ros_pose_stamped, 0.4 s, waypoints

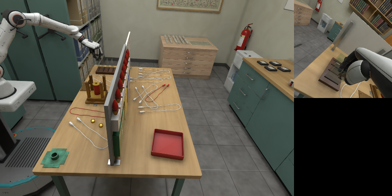R 606 516 130, 16 -1 -99, 99 -1 16, 0, tips 21 56 176, 33 77 178, 8 76 178, -14 60 80, -31 59 73. Base. Camera 993 -990 753, 5 82 -57, 100 -2 6
pose: {position: {x: 0.6064, y: 0.5156, z: 0.1303}, orientation: {x: 0.710, y: 0.699, z: 0.054, w: 0.060}}
gripper: {position: 0.0000}
thumb: {thumb_x: 0.0210, thumb_y: 0.0562, thumb_z: 0.1765}
index: {index_x: 0.0332, index_y: 0.0766, index_z: 0.1778}
middle: {middle_x: 0.0084, middle_y: 0.0764, middle_z: 0.1780}
ring: {ring_x: -0.0143, ring_y: 0.0598, ring_z: 0.0800}
little: {little_x: -0.0311, little_y: 0.0592, little_z: 0.0726}
base: {forward: 0.0000, left: 0.0000, turn_left: 0.000}

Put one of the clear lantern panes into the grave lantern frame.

pose: {position: {x: 0.5945, y: 0.5149, z: 0.2070}, orientation: {x: 0.712, y: 0.698, z: 0.051, w: 0.058}}
thumb: {thumb_x: 0.0222, thumb_y: 0.0712, thumb_z: 0.1715}
index: {index_x: 0.0317, index_y: 0.0693, index_z: 0.1751}
middle: {middle_x: 0.0080, middle_y: 0.0693, middle_z: 0.1748}
ring: {ring_x: -0.0143, ring_y: 0.0618, ring_z: 0.0790}
little: {little_x: -0.0302, little_y: 0.0584, little_z: 0.0730}
base: {forward: 0.0001, left: 0.0001, turn_left: 0.000}
